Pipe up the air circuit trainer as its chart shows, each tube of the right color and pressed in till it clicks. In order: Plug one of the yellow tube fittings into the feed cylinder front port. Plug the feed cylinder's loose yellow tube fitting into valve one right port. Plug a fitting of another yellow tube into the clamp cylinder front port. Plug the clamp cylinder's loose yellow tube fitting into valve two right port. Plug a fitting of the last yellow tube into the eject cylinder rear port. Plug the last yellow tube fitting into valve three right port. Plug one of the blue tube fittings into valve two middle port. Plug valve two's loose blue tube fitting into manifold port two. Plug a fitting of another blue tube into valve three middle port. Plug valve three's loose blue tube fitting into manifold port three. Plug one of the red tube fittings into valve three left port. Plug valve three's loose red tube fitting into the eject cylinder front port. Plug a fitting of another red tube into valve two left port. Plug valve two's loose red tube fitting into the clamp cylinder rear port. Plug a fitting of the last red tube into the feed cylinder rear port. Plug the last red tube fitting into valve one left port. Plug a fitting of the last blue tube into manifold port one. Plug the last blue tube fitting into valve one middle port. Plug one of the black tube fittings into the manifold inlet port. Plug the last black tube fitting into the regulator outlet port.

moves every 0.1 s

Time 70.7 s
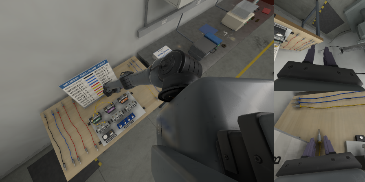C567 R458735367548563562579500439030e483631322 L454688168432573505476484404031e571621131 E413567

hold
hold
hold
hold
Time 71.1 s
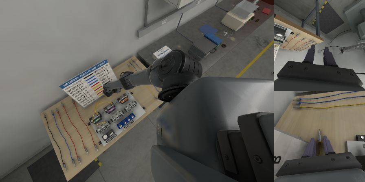C567 R457735367547563562579501439021e484631322 L454688168432573505476484404031e571621131 E413567

hold
hold
hold
hold
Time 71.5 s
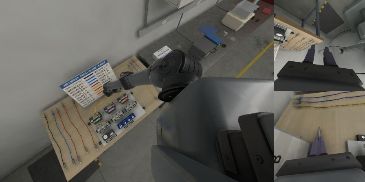C567 R458736367547563562580500439002e484631322 L454688168432573505476484404031e571621131 E413567

hold
R502502500499500500529
hold
hold
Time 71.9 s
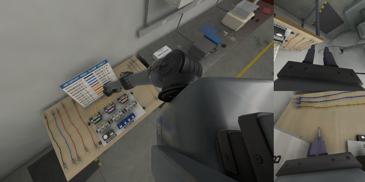C567 R458736367547563562580500439010e483631322 L454688168432573505476484404031e571621131 E413567

R502501500
hold
hold
R499497500
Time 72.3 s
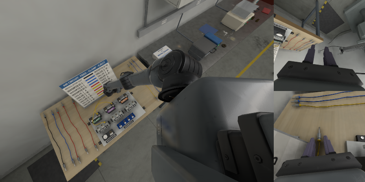C567 R459736367547563561580500439030e484631322 L454687168432573505476484404031e571621131 E413567

R499487500
R496478496499500501500
R484480480494500505500
R475485467489500508500
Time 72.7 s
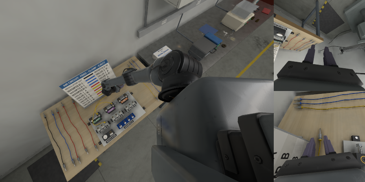C567 R457730365546565560580500439031e489631329 L454688168432573505476484404031e570621131 E413567

R481489476492501505500
R494493494
R500497500500500500500
hold
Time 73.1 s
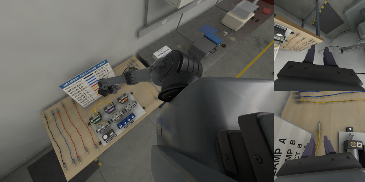C567 R451726357542573554579500439031e490631330 L454688168432573505476484404031e571621131 E413567

hold
hold
R510499512503500498500
R520498524506500496500
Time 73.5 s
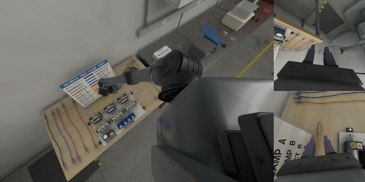C567 R452726359542572555579500439031e490632330 L454687168432573505476484404031e571621131 E413567

R524498530507500494500
R521500526507499495500
R513509515504499497500
R506519505
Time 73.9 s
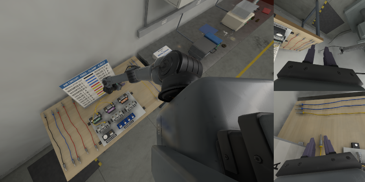C567 R461726369546564562580500440031e492631333 L454688168432573505476484404031e571621131 E413567

R499522500
R498519499
R499513500
R499508500
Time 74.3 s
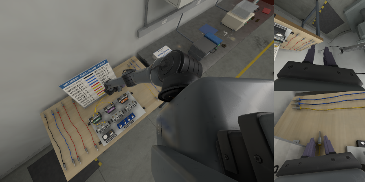C567 R461735369547563562580499440031e487631327 L454688168432573505476484404031e571621131 E413567

R500504500
hold
hold
R500500500501500500469
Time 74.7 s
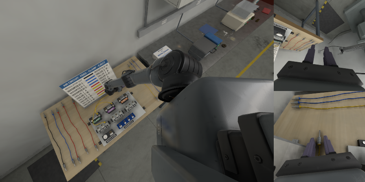C567 R461736369547563562580500440031e486631326 L454688168432573505476484404031e571621131 E413567

hold
hold
hold
hold
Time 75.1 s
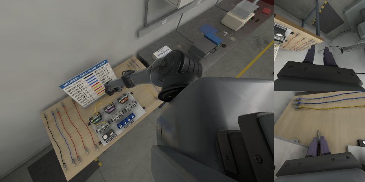C567 R461736369547563562580500440014e486632325 L454688168432573505476484404031e571621131 E413567

hold
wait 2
R500488500
R499477499499500501500
R493473497499499509500e522497530
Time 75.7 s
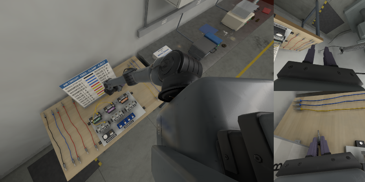C567 R461731369546564562580501440013e490631330 L454688168432573505476484404031e571621131 E413567

R486474491499498518500
R484473485498497522500
R484470482496497524500
R484467477493496526500
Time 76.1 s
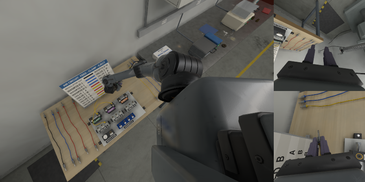C567 R454719363521576561579524443013e506630343 L454687168432573505476484404031e571621131 E413567

R484463469490496527500
R488462460486496527500
R492463453482496526500
R498465448478497523500
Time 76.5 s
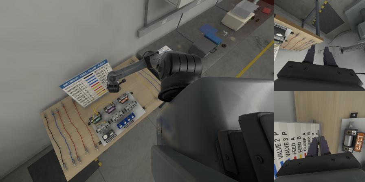C567 R449703347484588545568543441013e523622357 L454687168432573505476484404031e571621131 E413567

R502470443475498520500
R506476439473500518500
R511483436470503515500
R514492436468505513500
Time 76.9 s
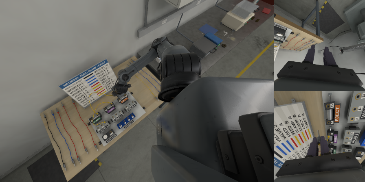C567 R451693321460591511557534425013e535608367 L454687168432573505476484404031e570621131 E413567

R514502438468507512500e526493501
R514509444470509511500e527506492
R511515456475509509500
R508524470482507507500
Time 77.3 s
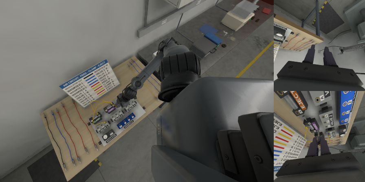C567 R456696298446581479543506410013e546610364 L454687168432573505476484404031e570621131 E413567

R504534485491504503500
R501537496
R500529500
R499518500
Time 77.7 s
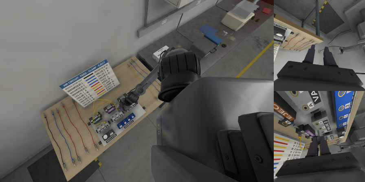C567 R457710294442578475540499408013e549620356 L454687168432573505476484404031e571621131 E413567

R498510499500500500500
R496505499
hold
hold
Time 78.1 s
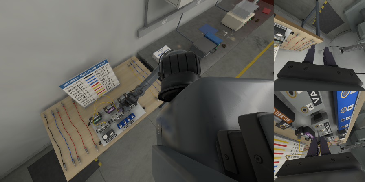C567 R456713294442578474540499408013e548622354 L454687168432573505476484404031e571621131 E413567

hold
hold
R501504501
R501509501
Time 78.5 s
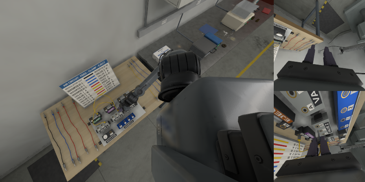C567 R456714294443578475540499408013e549622354 L454687168432573505476484404031e571621131 E413567

R501509500
R500506500
R500506501
R500507500
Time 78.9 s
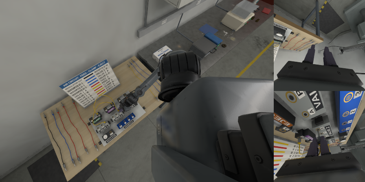C567 R457717294442578475540500408013e548623353 L454687168432573505476484404031e571621131 E413567

R500505499
hold
hold
hold
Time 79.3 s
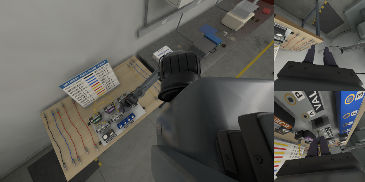C567 R457719294443578475540500408013e548624352 L454687168432573505476484404031e571621131 E413567

R500504500500500501500
R500509500
R500510500
R501509500
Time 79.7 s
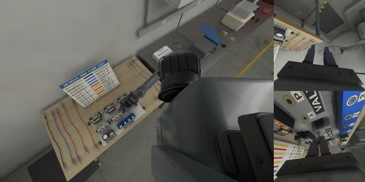C567 R456720294441577475540500408014e549625351 L454688168432573505476484404031e571621131 E413567

hold
R501507500
R501506500501500498500
hold
R501506500501500498513
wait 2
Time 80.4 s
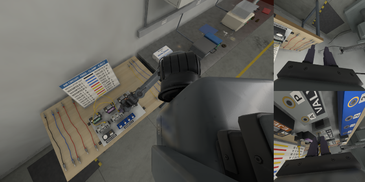C567 R456721294441576474540500408013e549626350 L454688168432573505476484404031e571621131 E413567

hold
hold
R499502499
R499499500501500499500
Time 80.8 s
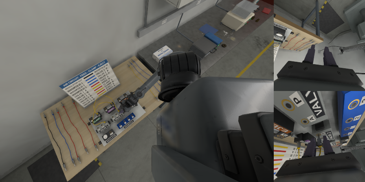C567 R456722294442577475540500408026e548626350 L454687168432573505476484404031e571621131 E413567

R500497500502500495500
R501495500504500491500
R501493502505500489500
R501494502505500489500
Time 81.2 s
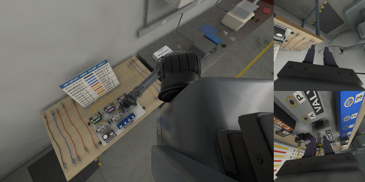C567 R457721294451585479540500408026e545626351 L454687168432573505476484404031e571621131 E413567

R500496501503500493500
hold
hold
R500500500500500500474
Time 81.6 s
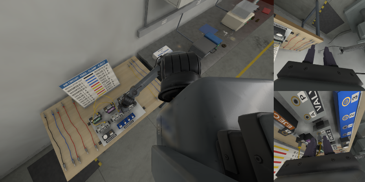C567 R457720294456588481540500408026e543626352 L454687168432573505476484404031e571621131 E413567

R500500500
hold
hold
hold
hold
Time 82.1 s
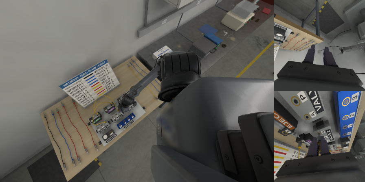C567 R457720294456588481540500408012e543626352 L454687168432573505476484404031e571621131 E413567

hold
R500504500
R500510500
R500519500
R501527500
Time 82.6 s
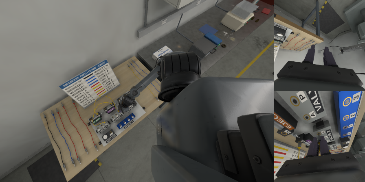C567 R457720294455587480540500408013e544627351 L454688168432573505476484404031e570621131 E413567

R501524500
R500523500
hold
R500515500502500497500
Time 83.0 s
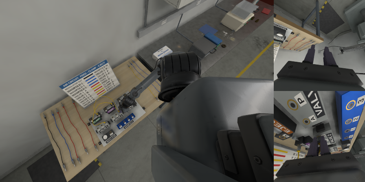C567 R457724294454587480540500408013e544628349 L454688168432573505476484404031e570621131 E413567

hold
hold
R500507500501500499500
R500500500500500500500
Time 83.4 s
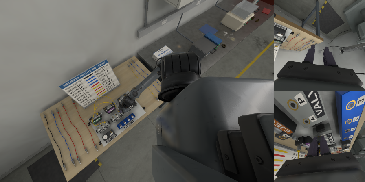C567 R457724294455587480540500408013e544628350 L454688168432573505476484404031e571621131 E413567

R500499500
hold
hold
hold
R500498500500500501518
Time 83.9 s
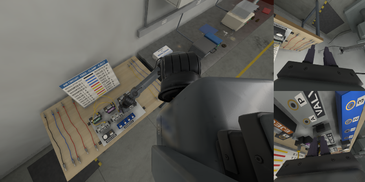C567 R457724294455587480540500408013e544627350 L454687168432573505476484404031e571621131 E413567

hold
hold
hold
hold
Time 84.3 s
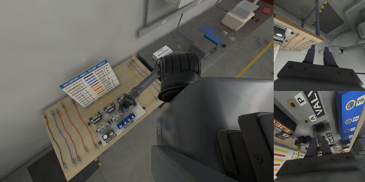C567 R457724294454587480540500408025e544627350 L454687168432573505476484404031e571621131 E413567

hold
R502498501
R509481504
R518464509499500499500
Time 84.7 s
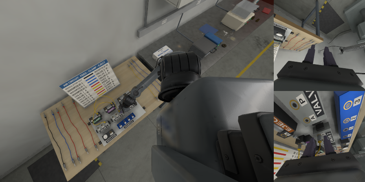C567 R459720295454586480540500408031e545625352 L454687168432573505476484404031e571621131 E413567

R523463513495501496500e505462532
R525469513490502493500
R531471517485505488500
R540473522481509482500
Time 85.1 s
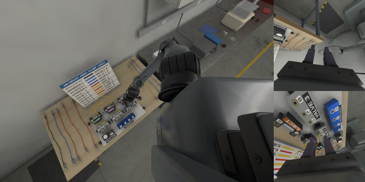C567 R470705301462587469535483408031e547606367 L454688168432573505476484404031e570621131 E413567

R542480526481513479500
R541488526482516477500
R539497525484518476500
R537504526486518476500
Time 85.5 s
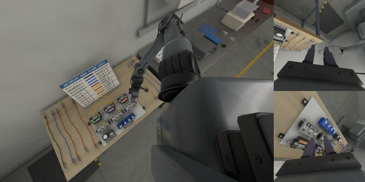C567 R488699312482586452503452412031e540583377 L454688168432573505476484404031e570621131 E413567

R537510526488518475500
R537514527489518474500
R538519527491517474500
R539522527493516472500
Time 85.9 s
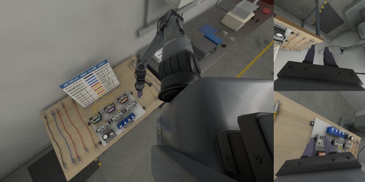C567 R505705324500580440460445427031e541583377 L454688168432573505476484404031e571621131 E413567

R540524528495515471500
R541525529498513470500
R543526529502510469500
R542525528505506469500
